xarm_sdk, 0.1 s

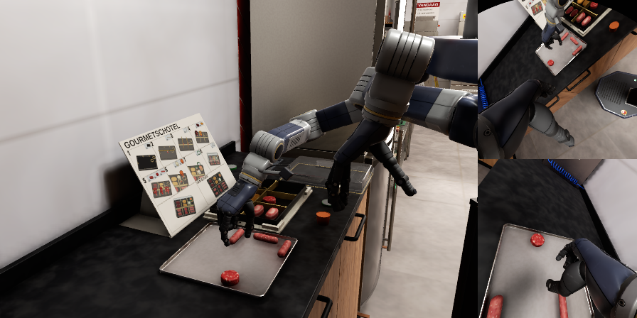R 530 -69 63, -1 0 -100, 84 54 -1, 29, tips 15 16 124, 15 78 125, 6 43 74, -10 40 66, -21 39 59. L 303 185 272, -30 22 -93, -76 53 37, 96, tips 15 12 123, 21 -106 124, 4 -106 125, -13 -107 122, -28 -104 102. Base. Camera 567 792 549, -5 -95 -31, -100 6 -3
right.set_servo_cartesian([529.9, -68.6, 62.9, -179.6, -0.6, 122.6])
right.set_gripper_position(260)
right.move_thumb(15.3, 16.2, 124.2)
right.move_index(15.2, 77.6, 125.4)
right.move_middle(6.4, 43.5, 73.9)
right.move_ring(-9.5, 39.8, 65.8)
right.move_little(-21.4, 39.3, 59.1)
left.set_servo_cartesian([303.4, 185.1, 272.2, 158.0, 0.4, -125.1])
left.set_gripper_position(850)
left.move_thumb(15.1, 12.0, 123.1)
left.move_index(21.1, -105.7, 124.2)
left.move_middle(4.0, -106.2, 125.3)
left.move_ring(-12.5, -106.9, 121.5)
left.move_little(-28.1, -104.4, 102.2)
base.move(0.0, 0.0, 0.0)

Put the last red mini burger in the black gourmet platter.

right.set_servo_cartesian([546.9, -24.1, 63.1, -179.9, -0.3, 118.6])
right.set_gripper_position(259)
right.move_thumb(15.4, 16.9, 124.2)
right.move_index(15.3, 77.0, 125.4)
right.move_middle(6.4, 43.6, 73.4)
right.move_ring(-9.6, 39.7, 65.8)
right.move_little(-21.3, 39.3, 59.2)
base.move(0.1, -0.1, 0.0)
